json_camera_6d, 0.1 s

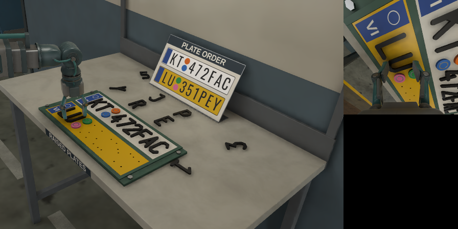R -354 -4 1297, -7 86 51, 92 -14 37, 58. Camera 710, 7 -86 -51
{"arm": {"position": [-0.354, -0.004, 1.297], "rotation": [-0.390, -0.496, 0.776, 0.918, -0.143, 0.369], "gripper": 0.058}}

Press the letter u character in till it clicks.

{"arm": {"position": [-0.354, -0.004, 1.297], "rotation": [-0.389, -0.496, 0.776, 0.918, -0.144, 0.369], "gripper": 0.056}}
